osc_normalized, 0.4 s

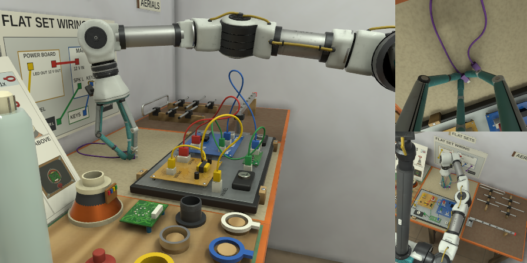R 736 24 754, -16 -9 -98, -71 -68 18, 8, tips 0 -8 200, 14 8 202, -7 3 201. Base. Camera 315 671 1042, 32 -90 -29, -94 -34 1

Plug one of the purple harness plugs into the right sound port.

[-0.001, -0.005, 0.063, 0.000, 0.000, 0.000, 1.00, 0.000, 0.006, -0.002, 0.000, 0.000, 0.000, 0.014, -0.001, -0.005, 0.000, 0.000, 0.000]
